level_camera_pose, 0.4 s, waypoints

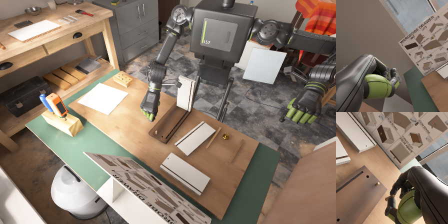R -59 679 571, -1 100 0, -33 0 -94, 0, tips 17 36 106, 19 54 108, 7 44 65, -10 42 57, -22 41 52. L 405 490 382, -33 86 -39, 56 51 66, 0, tips 35 -65 102, 20 -42 64, 5 -40 64, -10 -38 59, -22 -38 55. Base. Camera 1594, 1 74 67, 100 -1 0
R485670393499600500467500406000t500500500i500500500m500500500r500500500l500500500 L601623345467586461556551566000t500500500i500500500m500500500r500500500l500500500 B500500500

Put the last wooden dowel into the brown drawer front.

R495673377499600500467499406000t500504499i501497498l501500500 Lr500500501l500501500
